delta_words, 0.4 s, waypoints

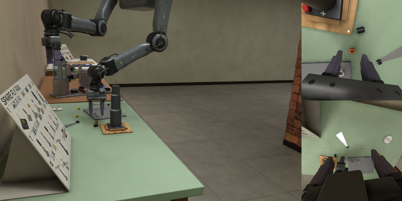R -465 128 1281, 0 100 0, -61 0 79, 94. L -267 384 1308, 0 100 0, -95 0 -31, 46. Base. Camera 438, 1 23 97, 100 -3 0

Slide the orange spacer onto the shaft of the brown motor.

L left 1 down 27 near 1 close 13 B500500500
